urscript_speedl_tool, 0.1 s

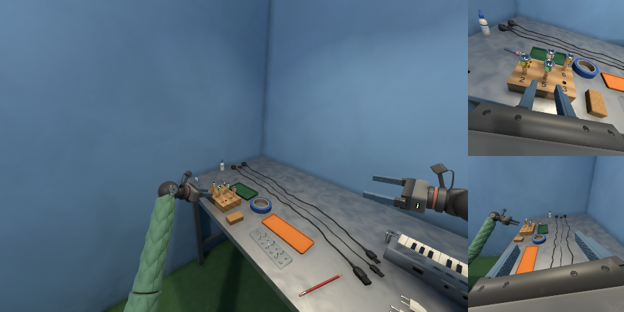R 461 297 495, -65 16 74, 73 -13 67, 110. L -134 486 749, 70 42 58, 64 0 -77, 34. Camera 573, 0 35 93, 100 0 0

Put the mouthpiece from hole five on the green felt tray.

speedl(in_tool([0.000, 0.000, 0.000, 0.00, 0.00, 0.00]), a=5) # right
rq_move(0) # right
speedl(in_tool([-0.007, 0.001, 0.068, 0.00, 0.00, 0.00]), a=5) # left
rq_move(175) # left
